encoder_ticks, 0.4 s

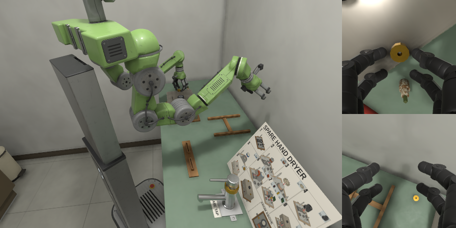R joints 20 -14 81 59 36 -99 114, 626 -368 318, 68 -14 -71, -21 -98 0, 54, tips 18 -35 147, 18 35 146, -18 35 146, -18 -35 147. L joints 4 22 42 40 48 -131 -33, 616 237 130, -1 0 -100, -24 97 0, 34, tips 18 25 147, 18 -25 147, -18 -25 146, -18 25 146. Torso joints 775. Base. Camera -230 -743 807, 49 65 -58, 76 -64 -8
2274,1885,2975,2724,2457,922,3345,54,18,-35,147,18,35,146,-18,35,146,-18,-35,147,2096,2303,2524,2498,2591,554,1678,34,18,25,147,18,-25,147,-18,-25,146,-18,25,146,775,0,0,2048

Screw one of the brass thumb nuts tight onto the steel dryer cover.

2274,1885,2975,2724,2457,922,3345,54,18,-35,147,18,36,146,-18,36,146,-18,-35,147,2114,2238,2655,2409,2564,600,2269,34,18,25,147,18,-25,147,-18,-26,147,-18,26,147,775,0,0,2048
